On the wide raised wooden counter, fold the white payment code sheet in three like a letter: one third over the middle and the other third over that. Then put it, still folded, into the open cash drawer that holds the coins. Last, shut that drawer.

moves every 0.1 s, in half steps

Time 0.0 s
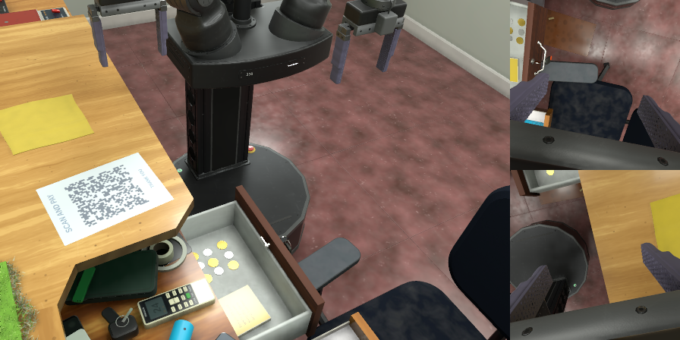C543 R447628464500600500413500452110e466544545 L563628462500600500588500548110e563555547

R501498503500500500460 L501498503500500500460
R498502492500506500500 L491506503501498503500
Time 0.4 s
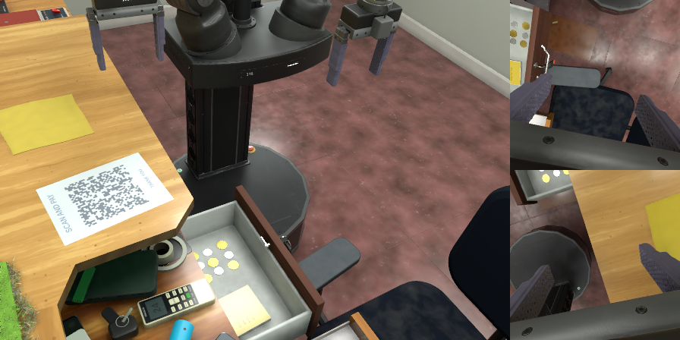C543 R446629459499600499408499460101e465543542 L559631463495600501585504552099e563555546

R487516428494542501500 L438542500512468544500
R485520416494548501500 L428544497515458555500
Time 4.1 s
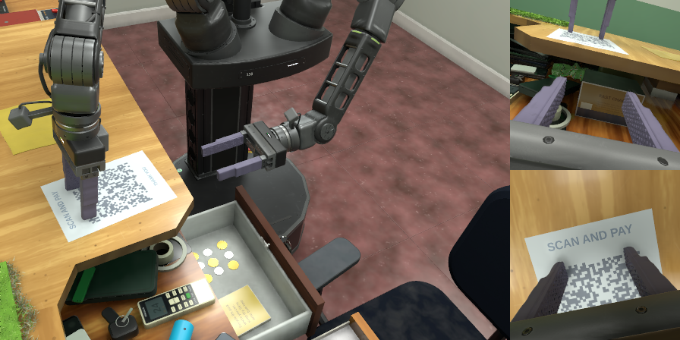C543 R434659393488599491443500582070e438577483 L488669433412505452452500588070e578605515

R541504555508510488500 L458498477
R545504560509510487500 L463496481
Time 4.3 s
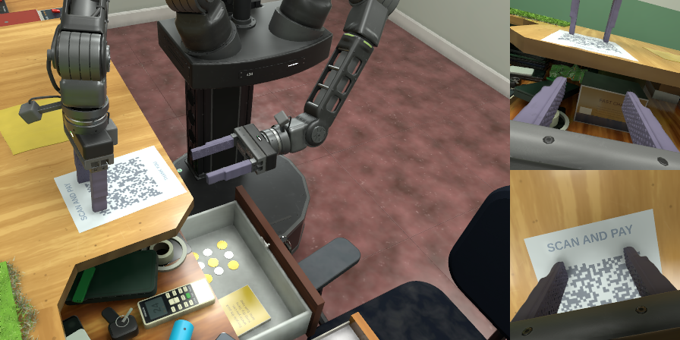C543 R439659399492600494446500584070e438574486 L482669429412505452452500588070e574606513

R544504561509510487500 L469494485
R536504552507510490500 L476494489
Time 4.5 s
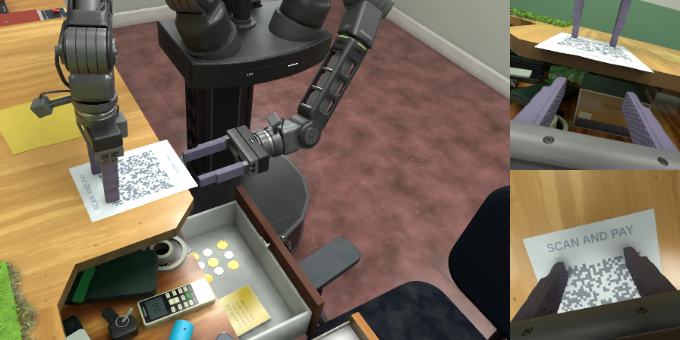C543 R442660404495600497449500586070e437570489 L479669427412505452452500588070e572608512

R527504536505508492500 L485496493
R516504523 L492498497
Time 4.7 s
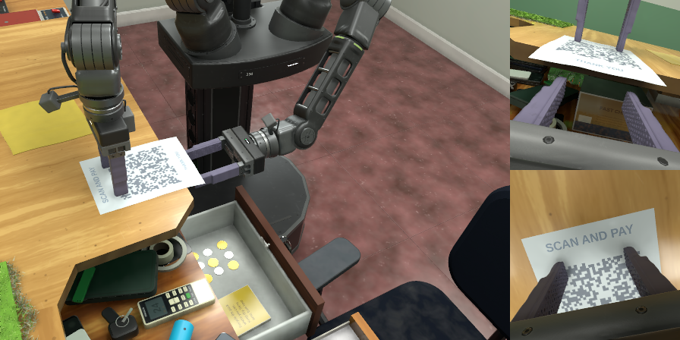C543 R446660409499600499452500588070e437569490 L477668426412505452452500588070e570608512

hold
hold
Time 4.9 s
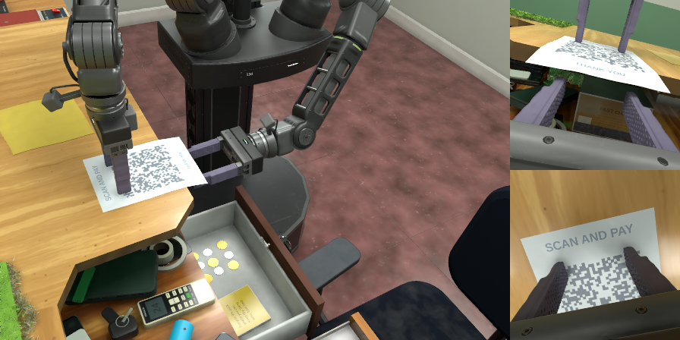C543 R447660410500600500453500588070e437568491 L476668426412505452452500588070e570609512

hold
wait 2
L502496504
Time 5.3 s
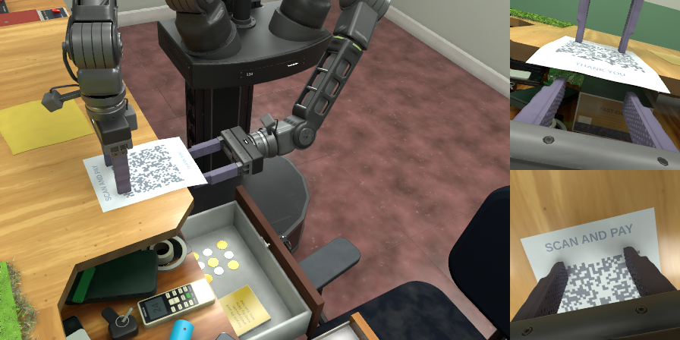C543 R447660410500600500453500588070e437568491 L476668426412505452452500588070e570608512

hold
L502496504
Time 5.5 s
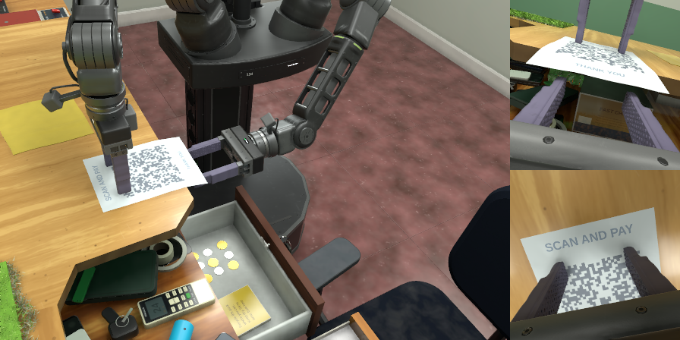C543 R447660410500600500453500588070e437568491 L476668426412505452452500588070e570608512

hold
hold
L499480502e493482503
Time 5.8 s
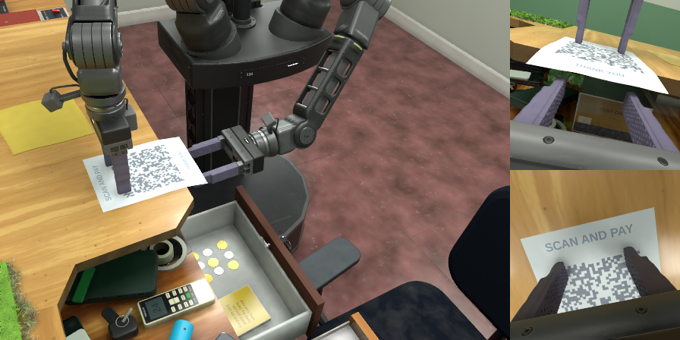C543 R447660410500600500453500588070e437568491 L476668426412505452452500588070e570608512

L497460501
L497448501
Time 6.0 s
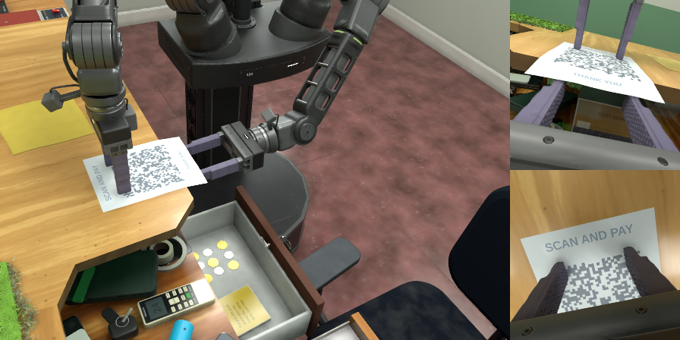C543 R447660410500600500453500588070e437568491 L476665426412505452452500588070e570604513

L496442500
L489438495
